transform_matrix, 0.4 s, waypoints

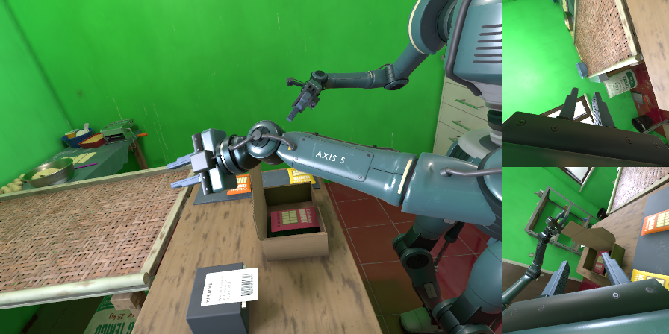R 459 -277 259, 54 81 -24, 48 -53 -70, 60. L 743 138 303, 92 -26 -28, -9 56 -82, 28. Base. Camera 543 585 531, 10 -88 -46, -98 -2 -18
right matrix: 0.691 0.484 0.536 0.459 -0.260 -0.526 0.810 -0.277 0.674 -0.699 -0.238 0.259; gripper: 0.060
left matrix: -0.370 -0.092 0.924 0.743 -0.785 0.563 -0.258 0.138 -0.497 -0.821 -0.280 0.303; gripper: 0.028
base: 0.000 0.000 0.000

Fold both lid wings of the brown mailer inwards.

right matrix: 0.543 0.779 0.312 0.513 0.096 -0.427 0.899 -0.245 0.834 -0.458 -0.307 0.235; gripper: 0.054
left matrix: -0.332 -0.657 0.676 0.714 -0.939 0.297 -0.172 0.189 -0.088 -0.692 -0.716 0.239
